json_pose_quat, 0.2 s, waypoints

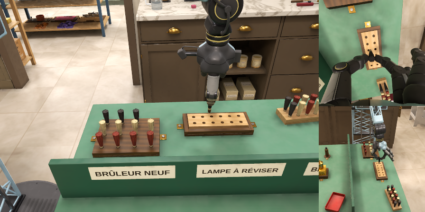R 850 78 135, 1 9 -100, 15 99 9, 15, tips 0 -21 176, 30 111 167, 0 17 178, -30 111 167. Base. Camera 746 -587 574, -7 81 -59, 100 6 -4
{"arm": {"position": [0.850, 0.078, 0.135], "rotation": [0.000, 0.073, 0.996, 0.044], "gripper": 0.015, "thumb": [0.000, -0.021, 0.176], "index": [0.030, 0.111, 0.167], "middle": [0.000, 0.017, 0.178], "ring": [-0.030, 0.111, 0.167]}, "base": [0.000, 0.000, 0.000]}

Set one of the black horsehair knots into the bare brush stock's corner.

{"arm": {"position": [0.901, 0.078, 0.139], "rotation": [0.005, 0.047, 0.998, 0.043], "gripper": 0.000, "thumb": [0.000, -0.018, 0.175], "middle": [0.000, 0.015, 0.177]}}
